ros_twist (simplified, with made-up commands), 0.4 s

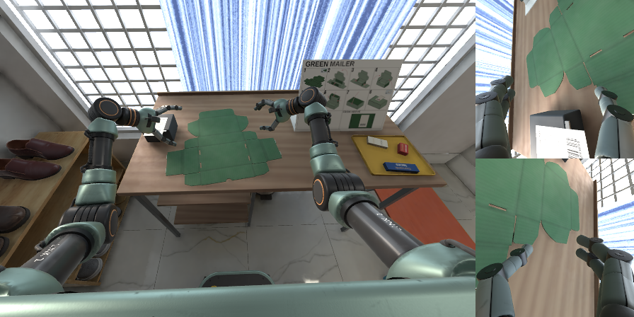R 739 -124 869, 43 64 -64, 72 18 67, 68, tips 0 -44 146, 12 42 147, -12 42 147. L 676 232 889, 45 -62 -64, -73 16 -66, 126, tips 0 73 145, 12 -72 147, -12 -72 147. Base. Head -2 52. Camera 130 -2 1367, 61 -2 -79, -3 -100 0

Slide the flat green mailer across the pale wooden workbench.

right_twist: {linear: {x: 0.000, y: 0.002, z: -0.048}, angular: {x: 0.00, y: 0.00, z: 0.00}}
right_gripper: {position: 0.068}
right_thumb: {thumb_x: 0.000, thumb_y: 0.000, thumb_z: 0.000}
right_index: {index_x: 0.000, index_y: 0.000, index_z: 0.000}
right_middle: {middle_x: 0.000, middle_y: 0.000, middle_z: 0.000}
left_twist: {linear: {x: 0.000, y: 0.000, z: -0.048}, angular: {x: 0.00, y: 0.00, z: 0.00}}
left_gripper: {position: 0.126}
left_thumb: {thumb_x: 0.000, thumb_y: 0.000, thumb_z: 0.000}
left_index: {index_x: 0.000, index_y: 0.000, index_z: 0.000}
left_middle: {middle_x: 0.000, middle_y: 0.000, middle_z: 0.000}
cmd_vel: {linear: {x: 0.000, y: 0.000}, angular: {z: 0.000}}
head: {pan: 0.00, tilt: 0.00}
